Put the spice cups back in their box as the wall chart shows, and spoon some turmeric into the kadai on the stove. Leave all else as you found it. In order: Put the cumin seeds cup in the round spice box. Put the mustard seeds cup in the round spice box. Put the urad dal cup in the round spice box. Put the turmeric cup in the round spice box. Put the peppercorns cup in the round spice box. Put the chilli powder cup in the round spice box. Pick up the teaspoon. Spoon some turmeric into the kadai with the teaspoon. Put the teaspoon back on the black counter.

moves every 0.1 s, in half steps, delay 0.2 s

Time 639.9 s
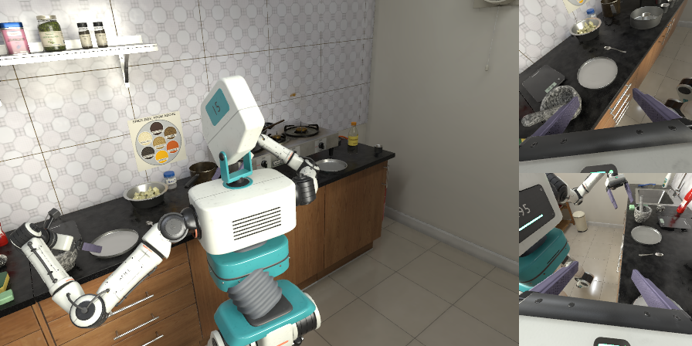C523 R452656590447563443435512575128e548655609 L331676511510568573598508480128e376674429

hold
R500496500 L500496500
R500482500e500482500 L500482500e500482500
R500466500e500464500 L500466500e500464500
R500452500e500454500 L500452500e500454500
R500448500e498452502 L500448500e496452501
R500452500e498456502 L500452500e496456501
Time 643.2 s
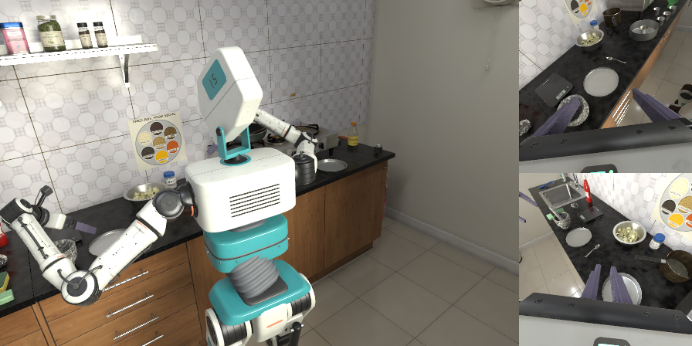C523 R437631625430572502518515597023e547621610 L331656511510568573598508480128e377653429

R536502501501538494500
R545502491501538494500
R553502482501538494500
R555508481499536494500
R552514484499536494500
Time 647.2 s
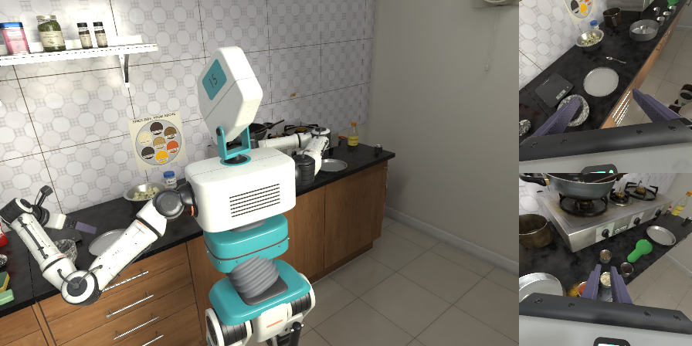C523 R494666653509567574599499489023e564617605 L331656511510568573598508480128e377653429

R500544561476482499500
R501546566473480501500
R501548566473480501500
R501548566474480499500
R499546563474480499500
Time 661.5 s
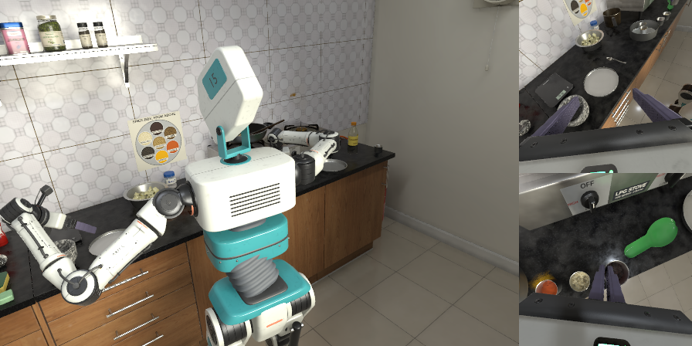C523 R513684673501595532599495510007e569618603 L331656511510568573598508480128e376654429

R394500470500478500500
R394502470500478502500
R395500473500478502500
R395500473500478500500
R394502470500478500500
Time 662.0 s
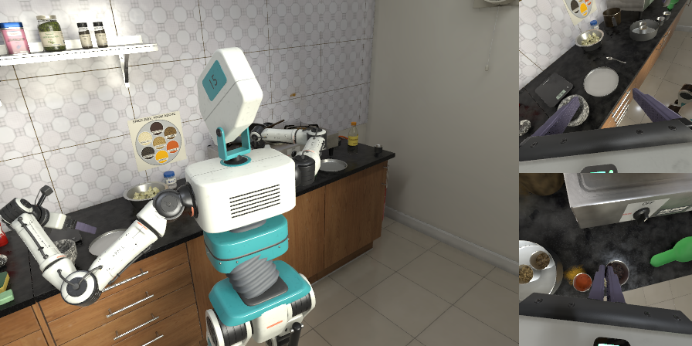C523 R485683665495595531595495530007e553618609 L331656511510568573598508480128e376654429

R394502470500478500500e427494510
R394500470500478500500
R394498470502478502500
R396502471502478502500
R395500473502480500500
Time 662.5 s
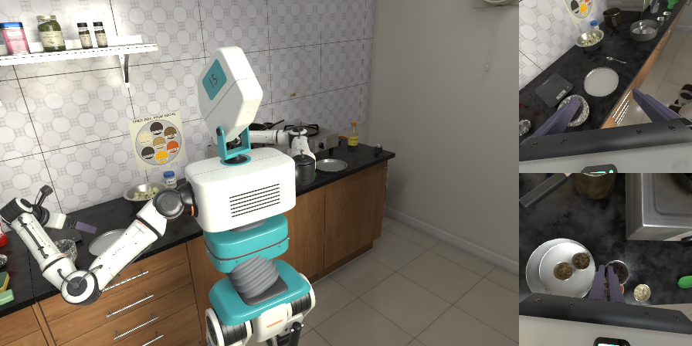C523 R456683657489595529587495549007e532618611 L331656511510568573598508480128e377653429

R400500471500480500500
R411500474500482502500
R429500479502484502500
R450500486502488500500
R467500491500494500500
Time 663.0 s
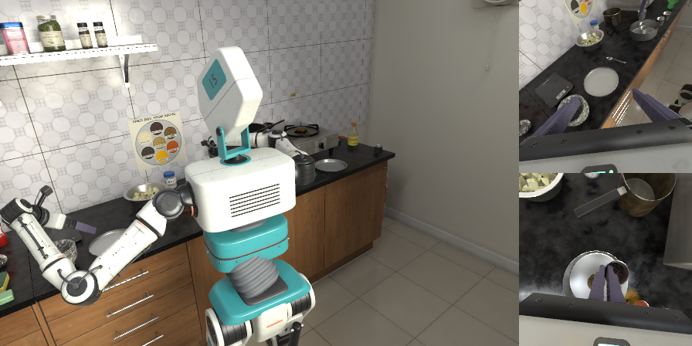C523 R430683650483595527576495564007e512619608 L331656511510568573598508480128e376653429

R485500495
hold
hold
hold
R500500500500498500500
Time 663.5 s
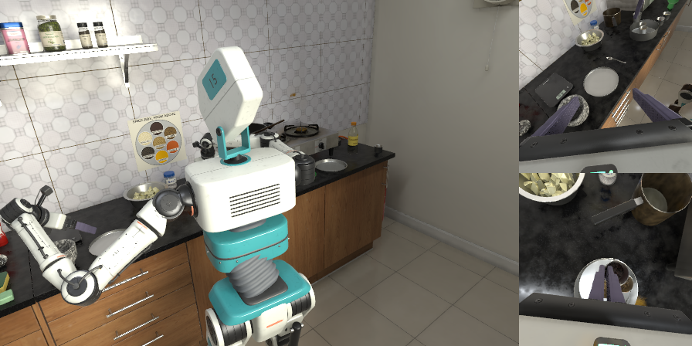C523 R424683648482595526574495567006e508619607 L331656511510568573598508480128e376653429

hold
hold
hold
hold
hold
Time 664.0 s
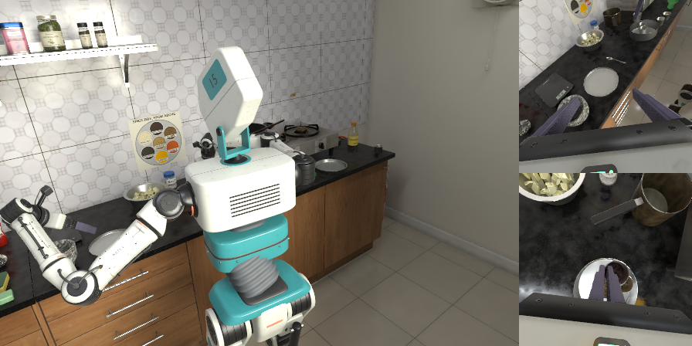C523 R424683648482595526573495568006e508619607 L331656511510568573598508480128e376653429

R500508502
R500518502
R500534500
R500546500
R500554502
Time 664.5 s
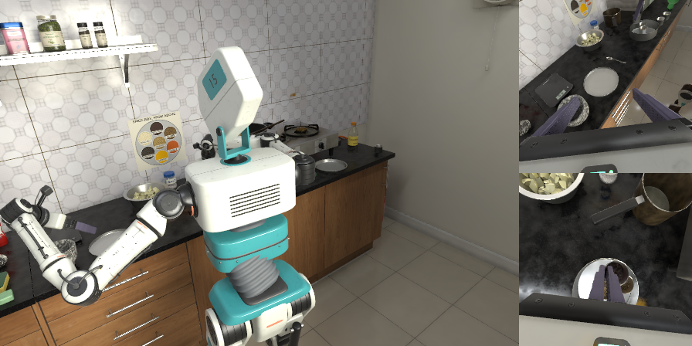C523 R424687648482595526573495568006e507621607 L331656511510568573598508480128e376653429

R500552502
R500548500
R500542500
R502532500
R502520500
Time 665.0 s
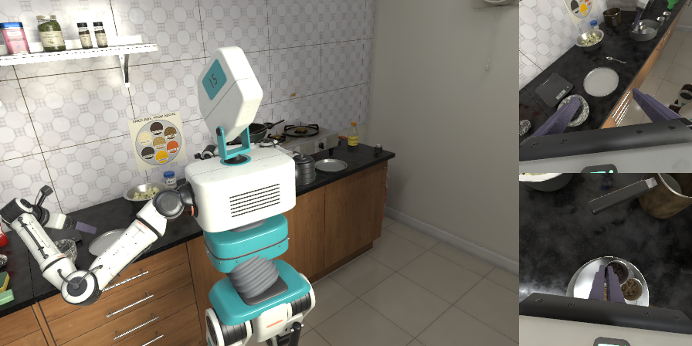C523 R424701648482595526573495568006e507628606 L331656511510568573598508480128e376653429

R500510500
hold
hold
hold
R500498500500500500510
R500498500500500500507
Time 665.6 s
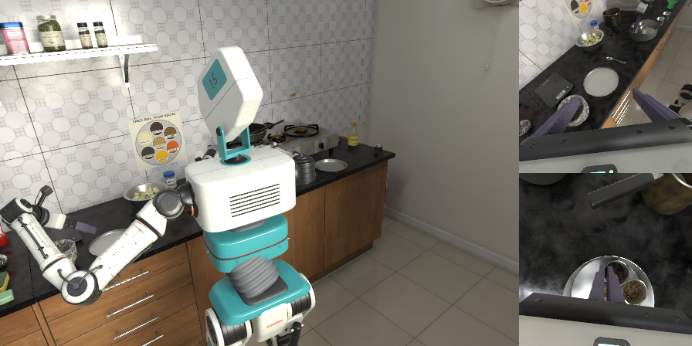C523 R424704648482595526573495568006e506629606 L331656511510568573598508480128e376653429

hold
hold
hold
hold
R502496498
R503488496
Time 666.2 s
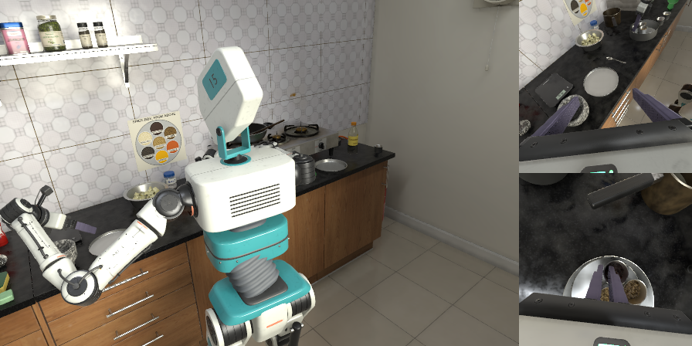C523 R424703648482595526573495568013e506629606 L331656511510568573598508480128e376653429

R506474493
R509456487
R522440484500502500510
R542432486500506500500
R565444493500512502500
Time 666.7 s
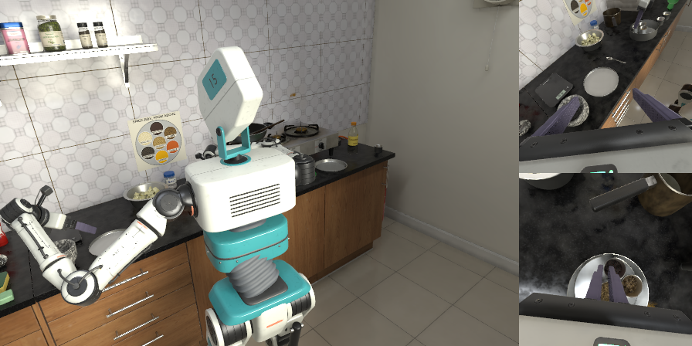C523 R427694646482595526573495568013e511624608 L331656511510568573598508480128e377653429

R585470503500516502500
R598492512498520502500
R601502515498522502500
R601504515498520502500e584494501
R601506515498520500500e585496495
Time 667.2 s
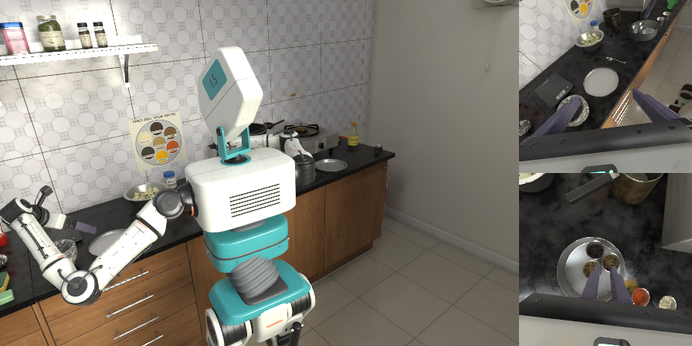C523 R449686647484594529583497555023e534620611 L331656511510568573598508480128e376653429

R601504516500520502500e582498490
R601506516500520502500
R599504516498522502500
R597504514498522500500
R589504512498518500500
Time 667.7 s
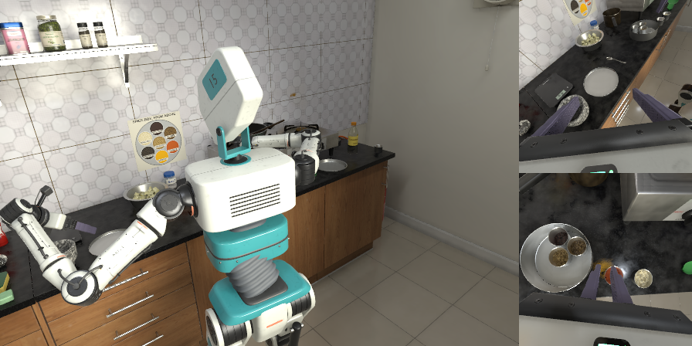C523 R477688651488594531592499538023e557620608 L331656511510568573598508480128e377653429

R575504511500514502500
R555504509500512500500
R538502506500508500500
R520500502
R508500502
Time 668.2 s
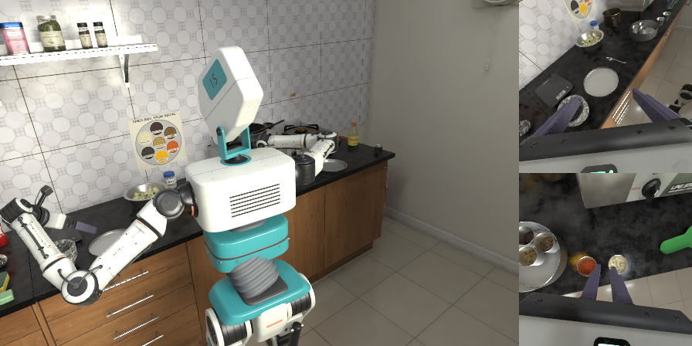C523 R495688654491594532596500526023e570621602 L331656511510568573598508480128e377653429

hold
hold
hold
R500508502
R499520506500502500500
R497538514
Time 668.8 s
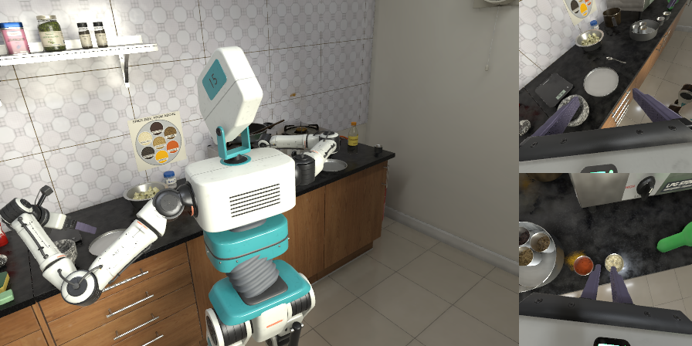C523 R496689654491594532597500526023e571621602 L331656511510568573598508480128e377653429

R496550520500500498500
R494554519500500498500e482512509
R494552517
R497540514
R498526508
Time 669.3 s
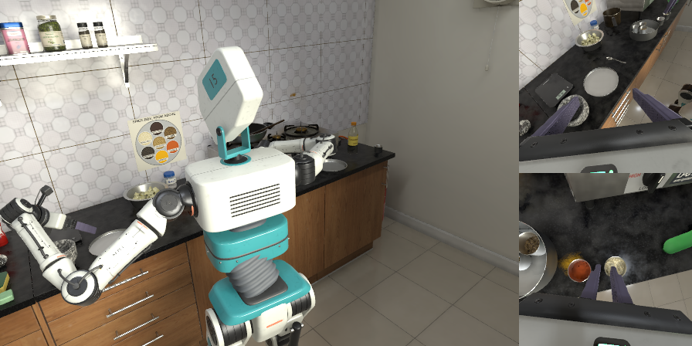C523 R495700658492594532597499525023e566624604 L331656511510568573598508480128e377653429

R499510504
hold
R500500500
R500500500500500500477
hold
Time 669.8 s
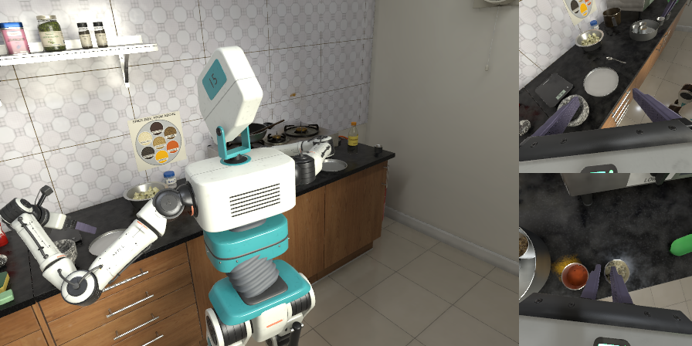C523 R494705659492594533597499525023e565626605 L331656511510568573598508480128e377653429

hold
hold
hold
R500502500
hold
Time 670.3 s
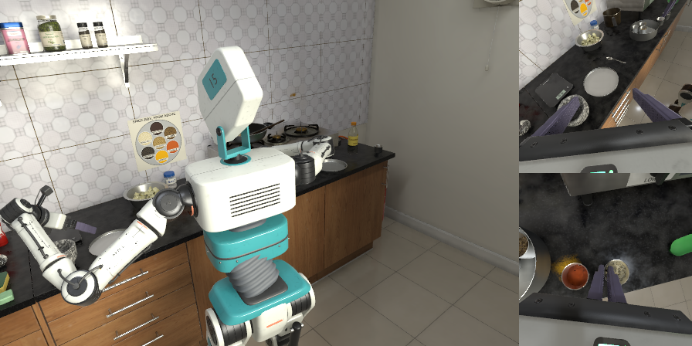C523 R494705660492594533597499525007e565626605 L331656511510568573598508480128e377653429

hold
hold
hold
R500494500498500500500
R500482500498500498500
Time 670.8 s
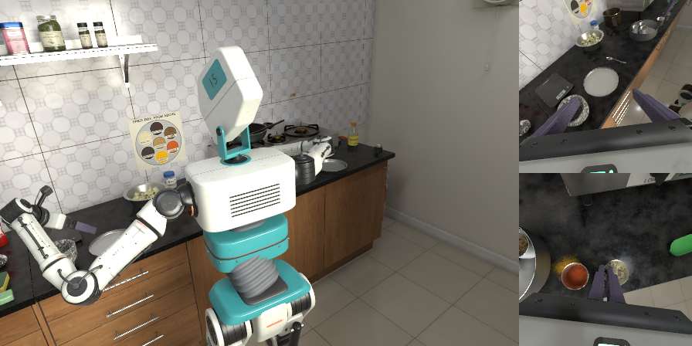C523 R494705660493594533597499525007e565626605 L331656511510568573598508480128e377653429

R500460502499500496500
R500440500499500494500
R500422498499498496500
R498416491498494498500
R495436473500484500500
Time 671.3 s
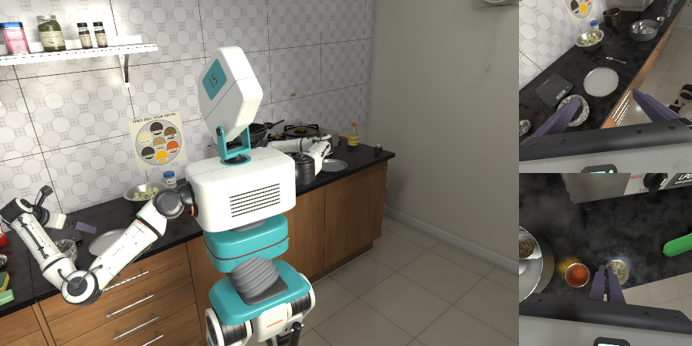C523 R495695659496595531597496525007e564621605 L331656511510568573598508480128e377653429

R490464451500472500500
R488486440500466500500
R486496440500466500500e525492487
R488502438500466500500
R488502438498466500500
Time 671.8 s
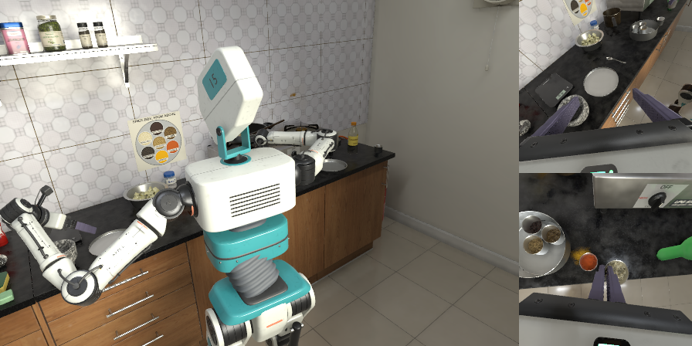C523 R492683649489595530589496546007e571618602 L331656511510568573598508480128e377653429

R486502438498464500500
R486502438500464500500
R488500436500466500500
R488500436498466500500
R488502436498466500500
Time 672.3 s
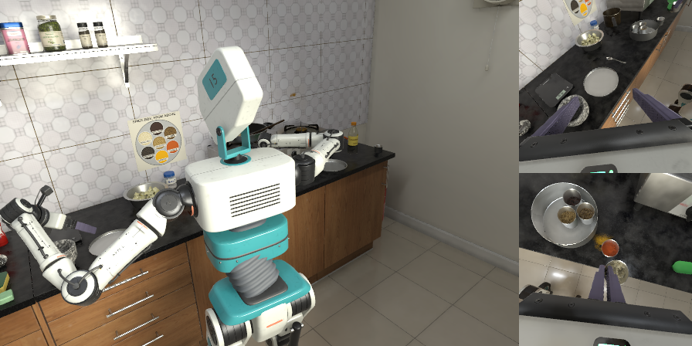C523 R489683632480595525569495572007e576618599 L331656511510568573598508480128e377653429

R488502438500466500500
R487500442500468500500
R490500449500472500500
R493500462498480500500
R497500477498488500500
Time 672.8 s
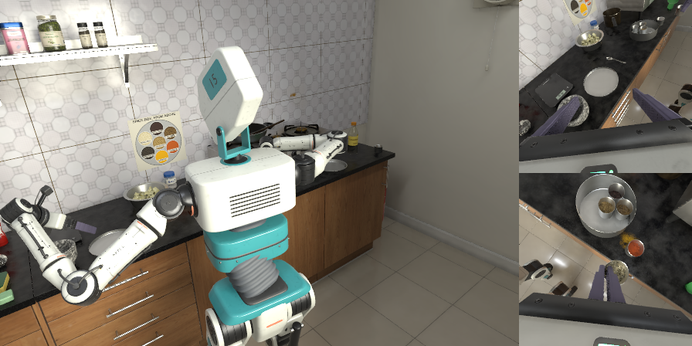C523 R485683615474595518544495590007e578619597 L331656511510568573598508480128e377653429

R498500489500494500500
hold
hold
R500500500
hold
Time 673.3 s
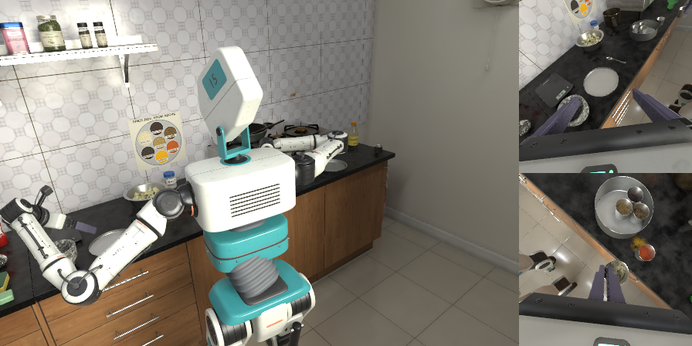C523 R485683611472595516536495593007e579619597 L331656511510568573598508480128e377653429

B503500500
B514500500
B530500500
B544500500
B552500500
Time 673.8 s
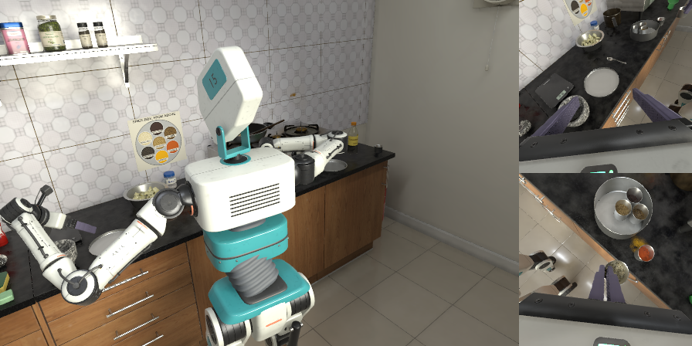C523 R483683614472595516536495593006e576619603 L330656514510567573598508480128e374653435

B554500500
B551500500
B541500500
B527500500
B511500501
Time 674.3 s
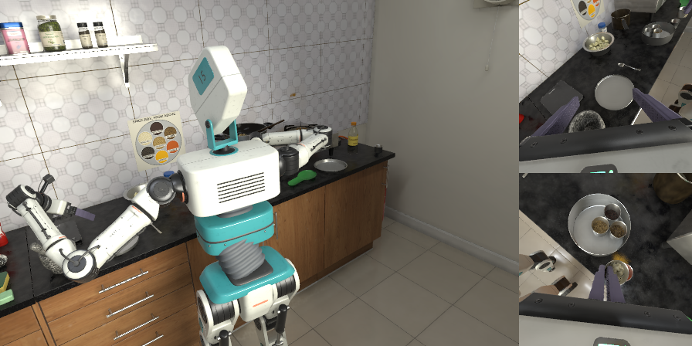C523 R470684639472595515536495593006e563619627 L317656540510568573598508480128e361653459

B501500509
B498500523
L500500498 B499500540
R498500502 L498502498 B500500553
R498500500 B500500563
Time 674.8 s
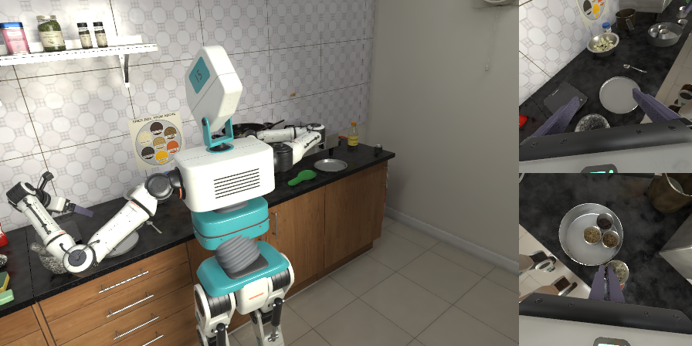C523 R463683642471595514532495595006e556619635 L314656536506568573598508484128e365653454

B500500568
R498500500 B501500569
L500500500 B501500564
R500500500 B500500556
B500500544
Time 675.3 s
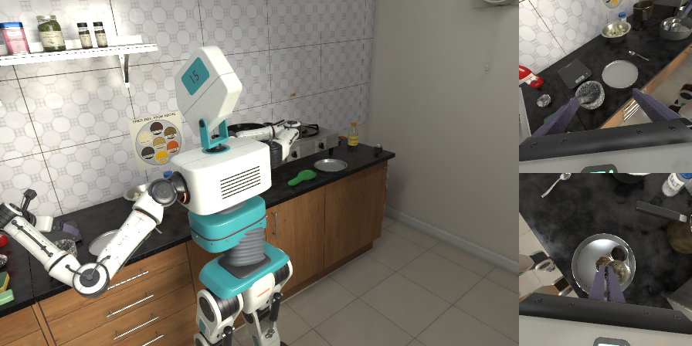C523 R435684637469595507508495600006e526619653 L317656498488568573599508508128e386654431

B500500529
L499500504 B500500513
R502500502 L499500506
hold
hold
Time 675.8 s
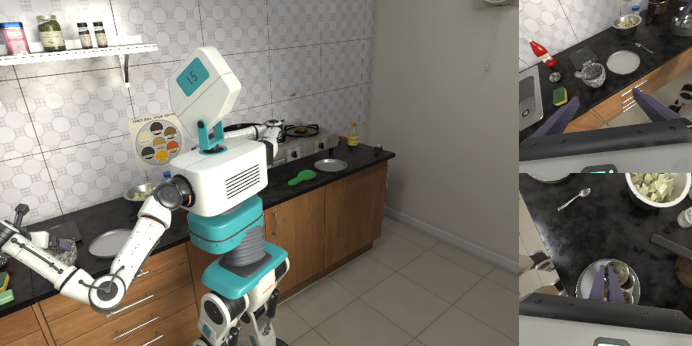C523 R422684632469595503496495600006e514619658 L321656480480568571598508520128e396654423

hold
R500508498500498500500
R501518496500496500500
R501534496
R500546498502498500500
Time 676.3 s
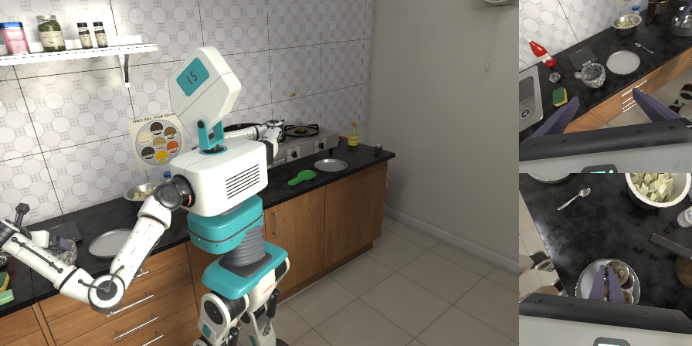C523 R423685632468595503495495600006e514620657 L321656481480568571598508520128e395653423

R500552498502498500500
R500552498
R500548500
R500542500
R500532500
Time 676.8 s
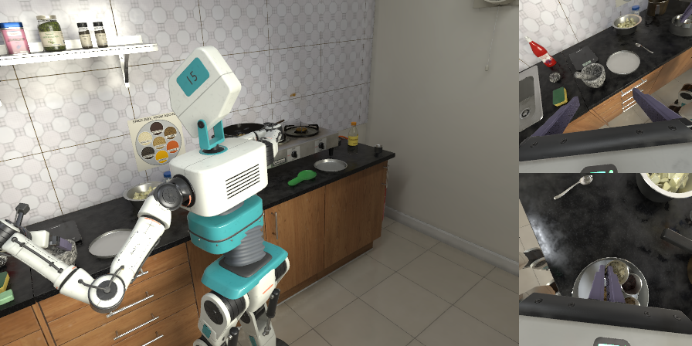C523 R423698632468595503493495600006e513625658 L321656480480568571598508520128e395653423

R500520502
R500510500
hold
hold
hold
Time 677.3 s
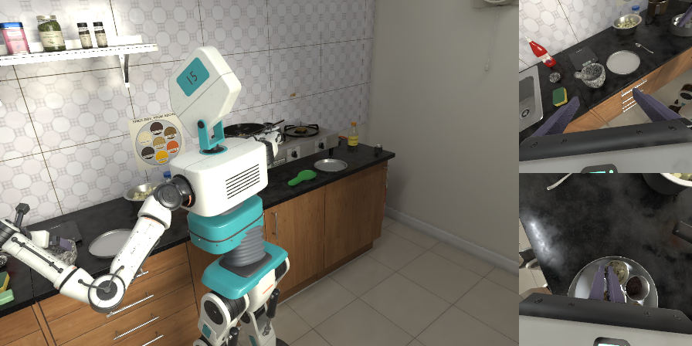C523 R423704632468595503494494600007e513627658 L321656480480568571598508520128e395653423

hold
hold
hold
hold
hold
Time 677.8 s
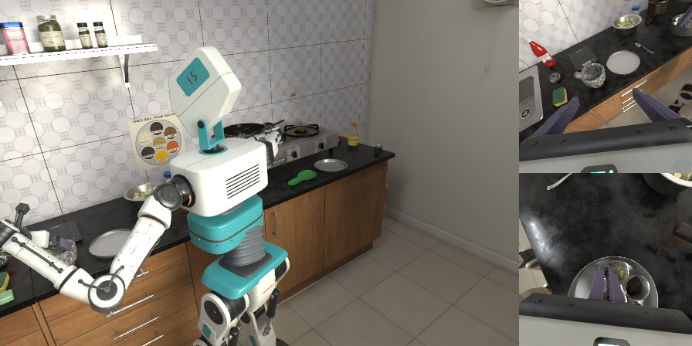C523 R423704632468595503493494600006e513627657 L321656480480568571598508520128e395653423

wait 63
R500500500500500500510
R500500500500500500508
hold
hold
R502496500
R504488501
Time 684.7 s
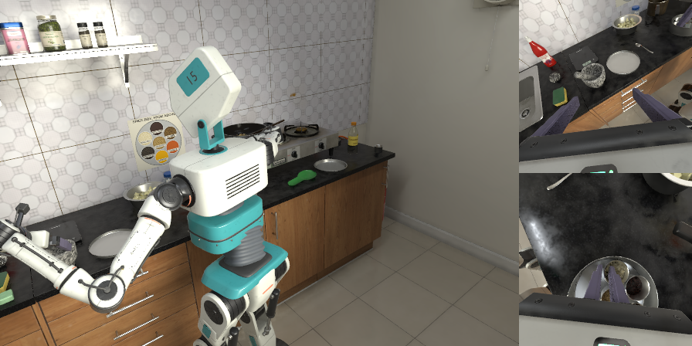C523 R423704632468595503493494600014e513627657 L321656480480568571598508520128e395653423

R508472500
R515452499
R518430500500502500509
R513412505500506502500e521466496
R500400510498512502500e507462497
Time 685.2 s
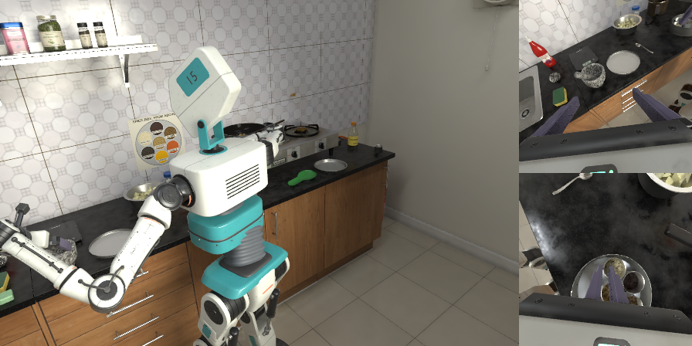C523 R426693632468595504494494600014e517623657 L321656480480568571598508520128e395653423

R482398517498518502500e483466503
R469400520499524504500e471464504
R465400521499526504500e462462505
R470398518499528504500
R477396512499528506500
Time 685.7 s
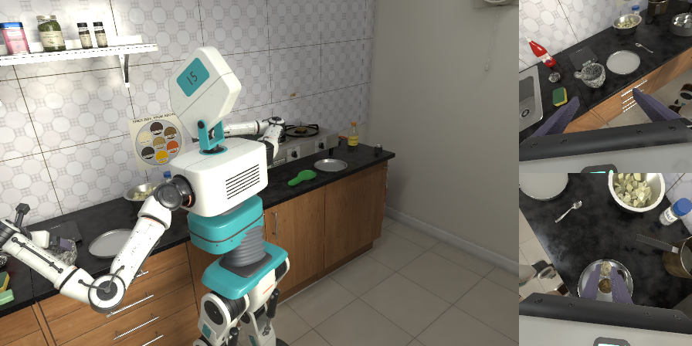C523 R421666636466594508512496599023e514613657 L321656480480568571598508520128e395654423

R487394505501528506500
R496392499501530506500
R503394495499530506500
R510394492499528504500e480444488
R512400490499526504500
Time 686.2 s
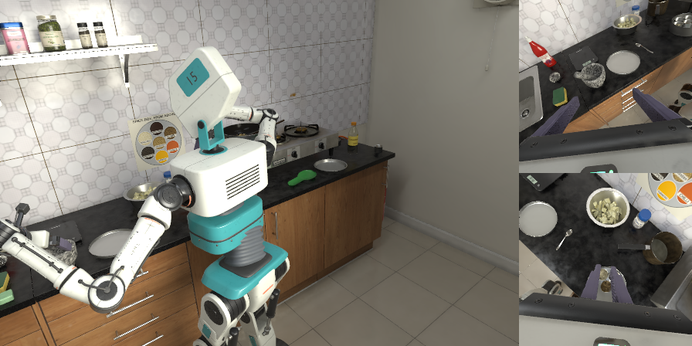C523 R418637637464592517539498592023e505602656 L321656480480568571598508520128e395654423

R513416488501522504500
R512436490501516504500
R509456494500510502500
R505474497500506500500
R500490498500504500500
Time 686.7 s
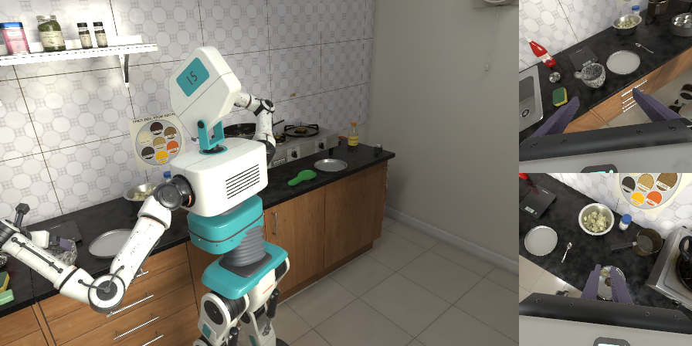C523 R422616634465591523555500584023e502591653 L321656480480568571598508520128e395653423

R500498500
hold
hold
hold
hold
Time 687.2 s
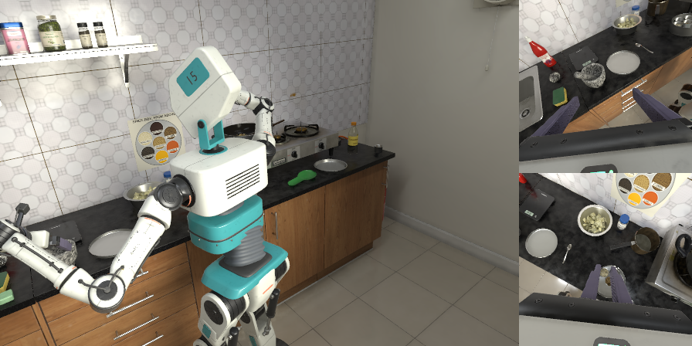C523 R422615634465591524556500583023e501590653 L321656480480568571598508520128e395653423

B500500503
B500500509
B500500518
B500500526
R498500500 L500500498 B500500534
B500500541
R498500498 L500500498 B500500548
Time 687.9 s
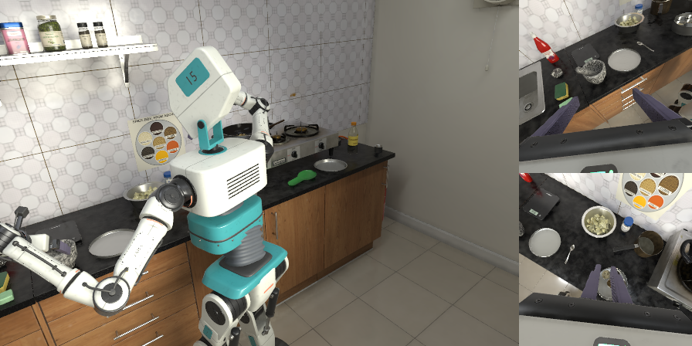C523 R415615631464591522551500586023e492590655 L324656471476568569596508526128e404653418

B500500555
B500500561
B500500566
B500500570
R498500500 L500500498 B500500574
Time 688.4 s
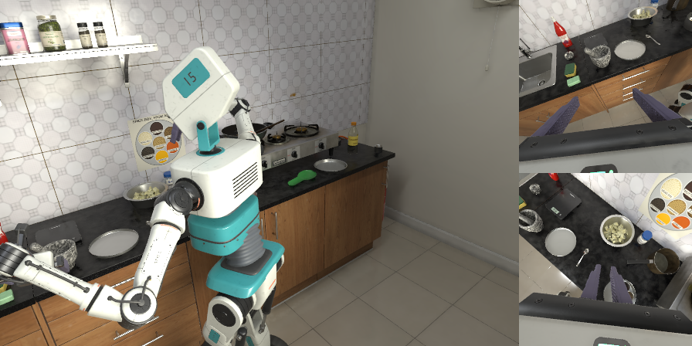C523 R395615618460591514533500595023e464590656 L339656443462568563589508545128e428654406

B500500577
B500500580
B500500582
B500500583
B500500583
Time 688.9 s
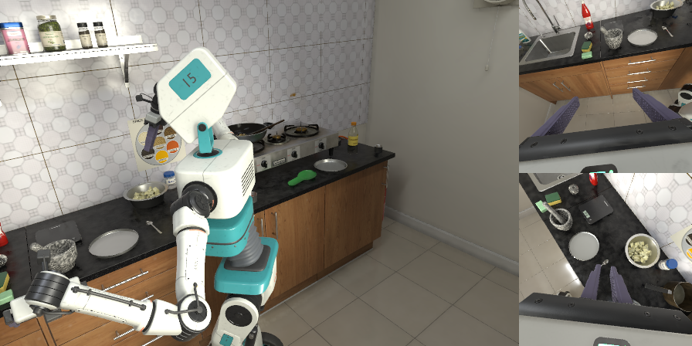C523 R372615592458591502504500600023e426590649 L368656408446568550572508569128e466654399

B500500582
B500500580
B500500577
B500500574
B500500570
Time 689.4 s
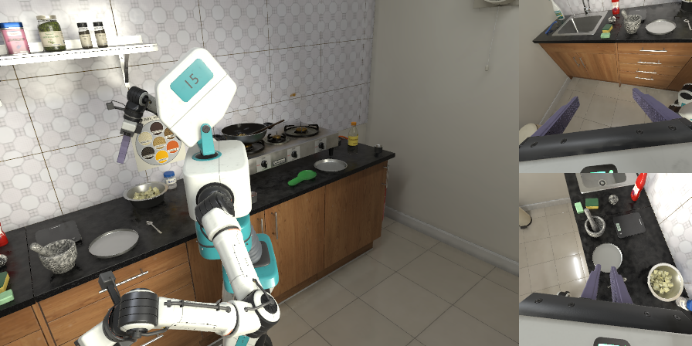C523 R357615559459591489473500596023e391590630 L410656383433568531548508587128e505654404

B500500566
B500500561
B500500555
L498500502 B500500548
R500500502 B500500541
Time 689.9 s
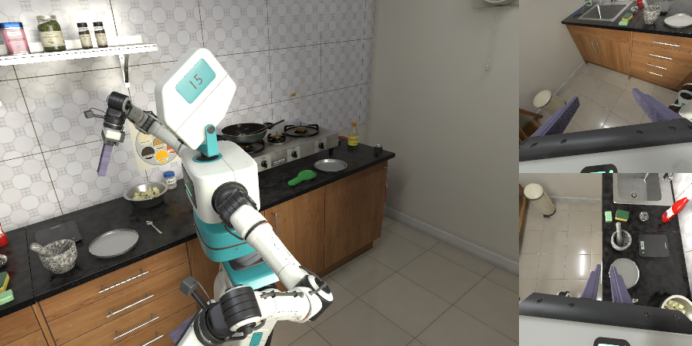C523 R352615530463591479450500587023e369590608 L447656372427568513524508597128e533654416

B500500533
B500500526
R500500502 B500500518
L498500500 B500500510
R500500502 B499500503
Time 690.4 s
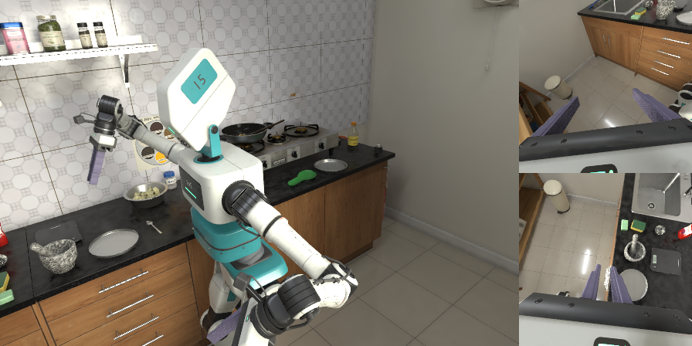C523 R353615514466591474439500579023e360590595 L468656371426568503511508599128e546654424

B495500500
B490500499
L502500502 B483500500
B477500500
B472500500
